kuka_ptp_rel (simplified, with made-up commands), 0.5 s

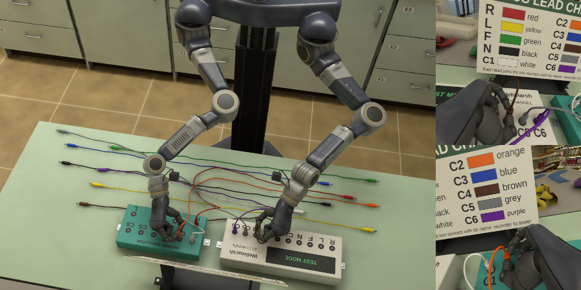R joints -29 72 93 61 -18 -57 -21, 720 -126 74, 25 68 -69, 94 -34 0, 1, tips 18 35 107, 19 57 108, 7 45 63, -10 43 55, -22 42 50. L joints 41 70 -90 74 62 -31 71, 668 107 88, 17 -68 -71, -97 -26 2, 1, tips 18 -35 106, 21 -57 108, 6 -46 63, -10 -43 55, -22 -42 51. Torso joints 582. Base. Camera 1362 103 1427, -60 -10 -80, -18 98 1

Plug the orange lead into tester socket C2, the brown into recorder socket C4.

R: PTP_REL {A1 0.21, A2 -0.23, A3 0.03, A4 -0.49, A5 0.21, A6 0.33, A7 -0.11}
R: GRIP(0.0)
L: PTP_REL {A1 0.01, A2 -0.49, A3 -0.13, A4 -0.18, A5 -0.36, A6 0.32, A7 -0.09}
L: GRIP(0.5)
